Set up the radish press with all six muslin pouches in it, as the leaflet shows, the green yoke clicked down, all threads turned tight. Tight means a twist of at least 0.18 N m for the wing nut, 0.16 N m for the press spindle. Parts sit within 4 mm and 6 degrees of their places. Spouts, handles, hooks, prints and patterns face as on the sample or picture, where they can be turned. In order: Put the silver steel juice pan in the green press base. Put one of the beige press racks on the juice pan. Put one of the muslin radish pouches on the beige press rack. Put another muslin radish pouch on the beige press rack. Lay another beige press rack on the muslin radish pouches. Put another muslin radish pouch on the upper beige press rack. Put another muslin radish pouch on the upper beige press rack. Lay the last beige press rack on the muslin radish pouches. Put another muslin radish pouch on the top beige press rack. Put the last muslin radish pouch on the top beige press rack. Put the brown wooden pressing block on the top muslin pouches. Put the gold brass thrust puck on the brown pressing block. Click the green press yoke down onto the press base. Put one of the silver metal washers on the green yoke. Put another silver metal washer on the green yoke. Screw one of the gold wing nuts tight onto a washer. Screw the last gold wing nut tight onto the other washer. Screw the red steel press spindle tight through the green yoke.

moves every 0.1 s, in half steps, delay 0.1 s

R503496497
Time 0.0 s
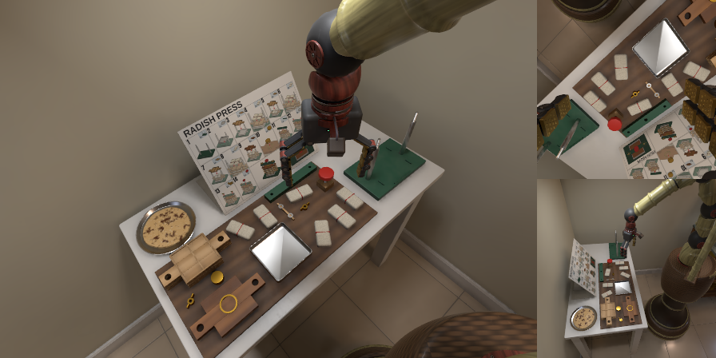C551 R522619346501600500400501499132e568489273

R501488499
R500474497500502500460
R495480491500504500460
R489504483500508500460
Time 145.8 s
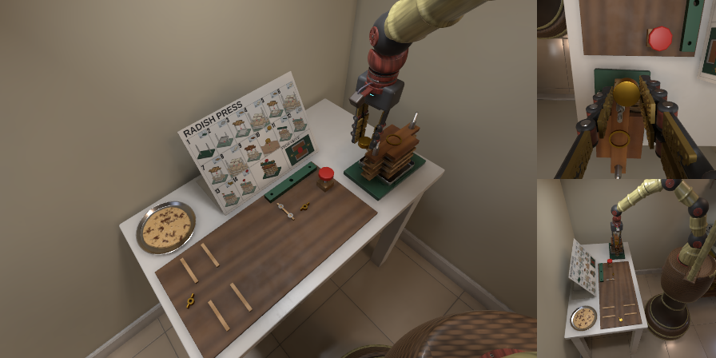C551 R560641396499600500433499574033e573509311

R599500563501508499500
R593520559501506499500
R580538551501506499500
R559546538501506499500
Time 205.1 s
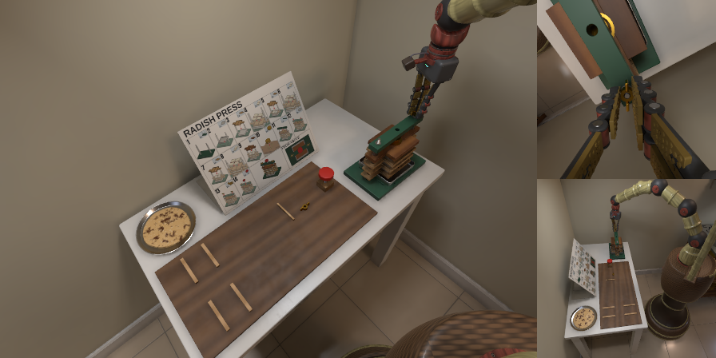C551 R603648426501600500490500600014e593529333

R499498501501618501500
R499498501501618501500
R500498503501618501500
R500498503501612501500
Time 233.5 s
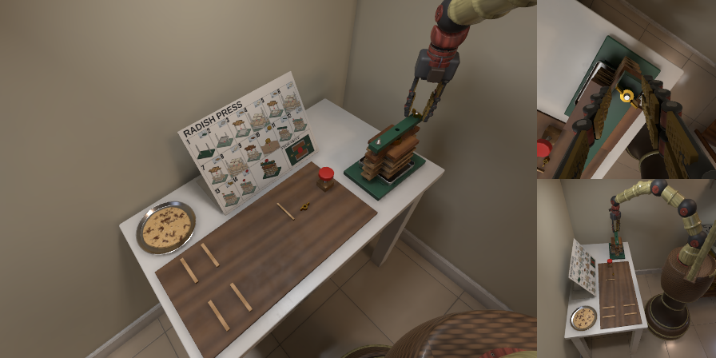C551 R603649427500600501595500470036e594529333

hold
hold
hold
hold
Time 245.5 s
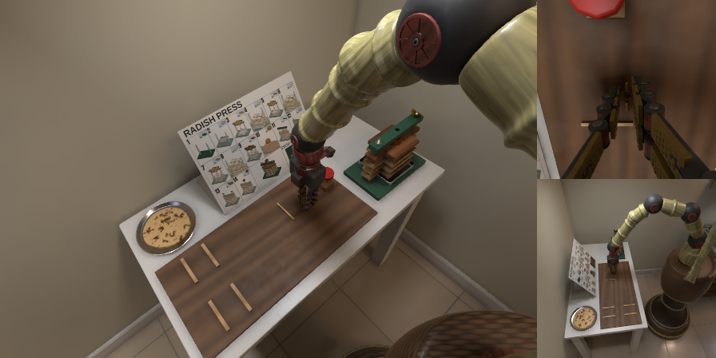C551 R517687378500600501566501425014e547533321

R563416524500476500500
R570418528499472499500
R571420530499470499500
R570418531500468497500
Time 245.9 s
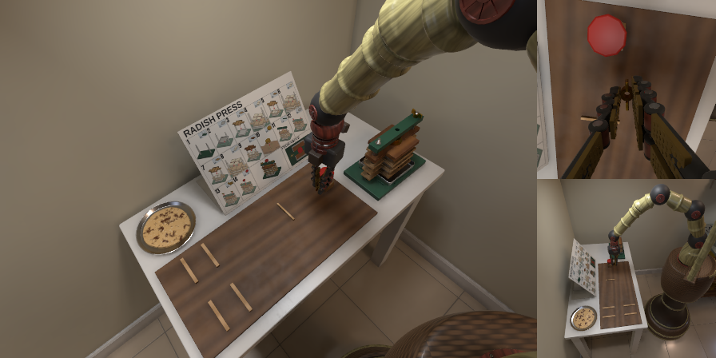C551 R528671383499600501577501436014e556523317

R571418530501466499500
R571420527501466499500
R573420528500466500500
R575424531499468499500
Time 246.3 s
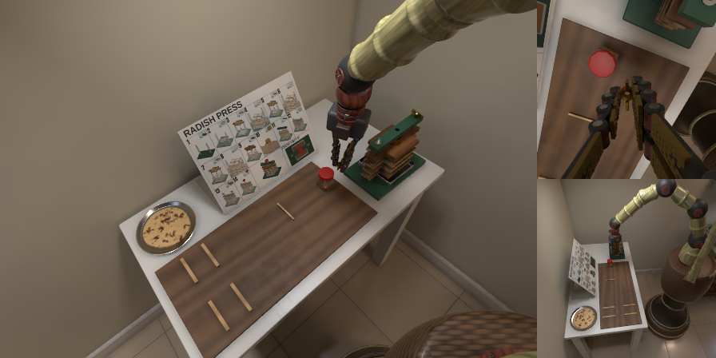C551 R542655389499600501590501456014e566515313

R579432533499472499500
R581450534500476497500
R579470533501480499500
R565488527501484499500
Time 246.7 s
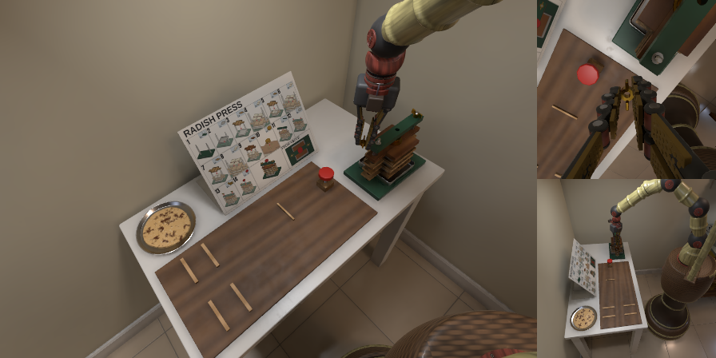C551 R558642396499600501597501475014e574510311

R550500519500490500500
R529508511
R514510503501498499500
R504506499
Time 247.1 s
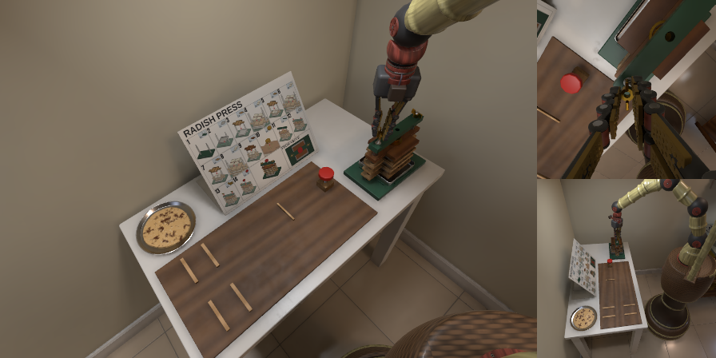C551 R568642401499600500598501483014e578512314

hold
hold
hold
hold
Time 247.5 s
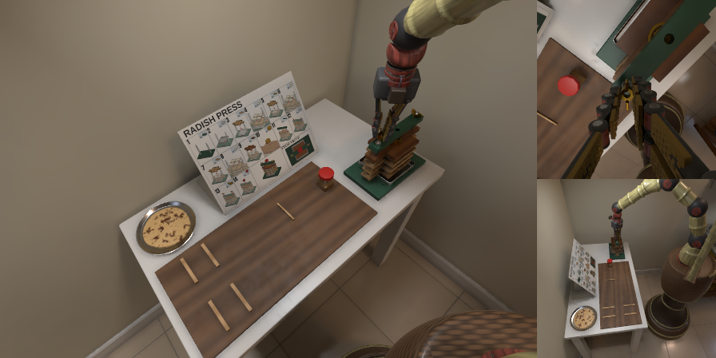C551 R569643401500600501599500483014e578512315

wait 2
R502498496
R502500496
R501502499
R501502499
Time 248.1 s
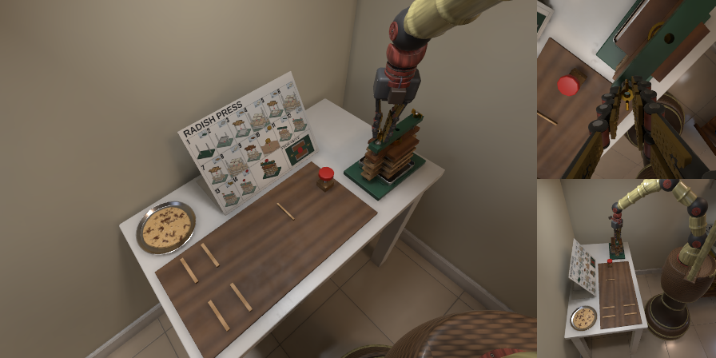C551 R569643401500600501599500483014e578512315

R501504499
R503506497
R503508497
R503508497
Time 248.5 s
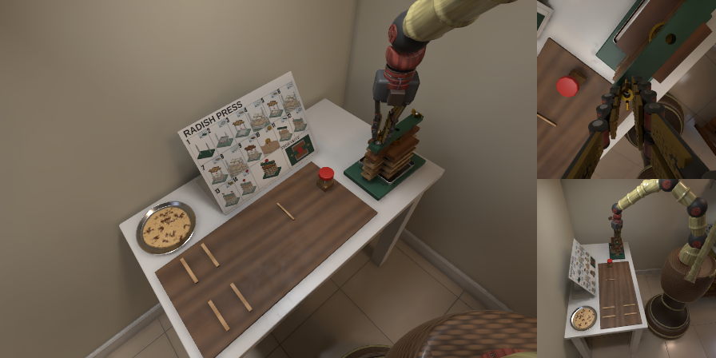C551 R569645401500600501599500483014e578513315

R501508499
R501508499
R500508497
R502506496
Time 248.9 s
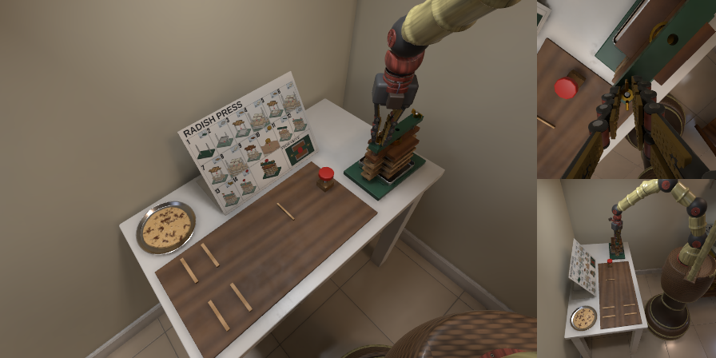C551 R569647401500600501599500483014e578514316

R503496497
hold
hold
hold
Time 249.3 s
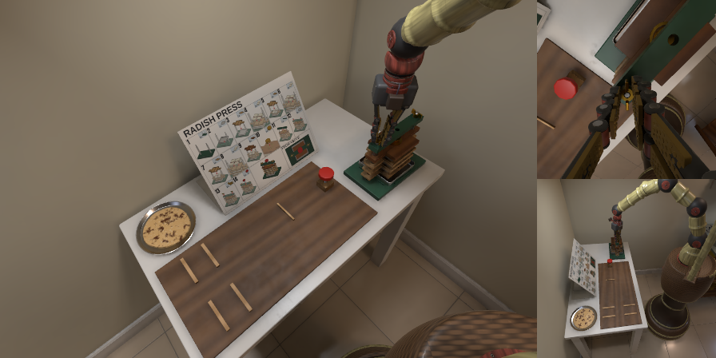C551 R569647401500600501599500483014e578514316

hold
hold
R502496496500530500500
R502498496499562501500
R503498497499592501500
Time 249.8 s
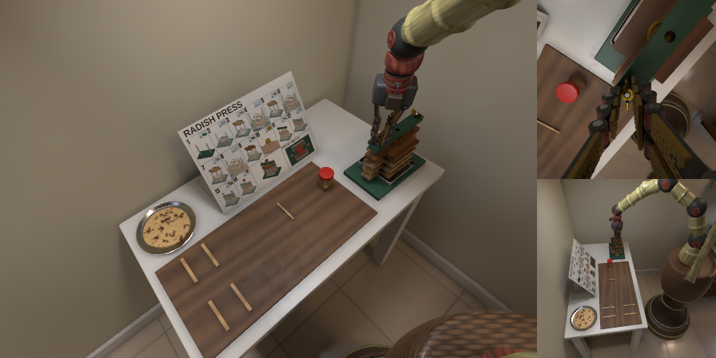C551 R569647401500600501595500470014e578514316

R503498497499612501500
R503498497499622501500
R503498497499626501500
R503498497500626503500
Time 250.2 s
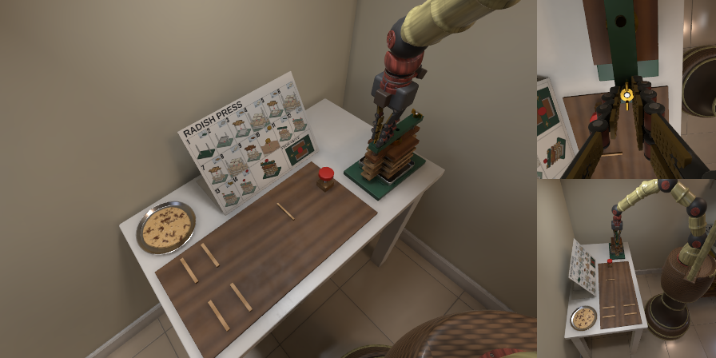C551 R569647401500600501547501412014e578514317

R503498497500626503500
R504498496500624503500
R503498494499624501500
R503498494499626501500
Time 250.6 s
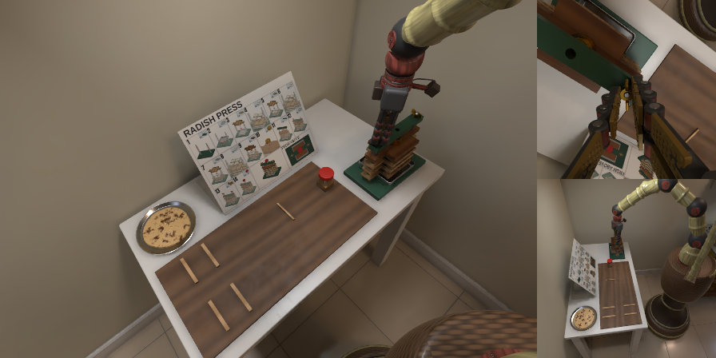C551 R569647401500600501462501407014e578514316

R503498494499626501500
R503498494498626504500
R503498494498626504500
R503498494499626501500
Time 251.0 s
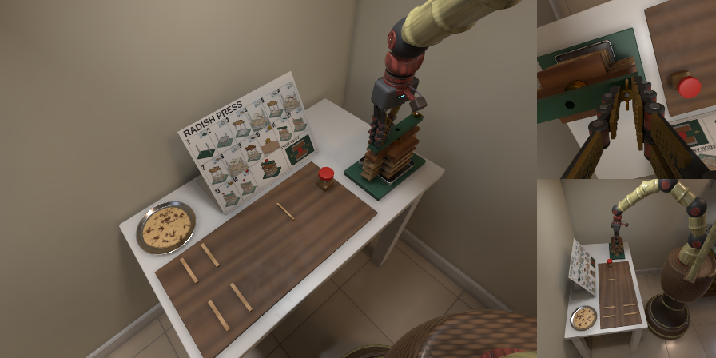C551 R569647401500600501404500470014e578514316

R500498494499626501500
R500498494499624501500
R500498494497624503500
R500498494498626504500
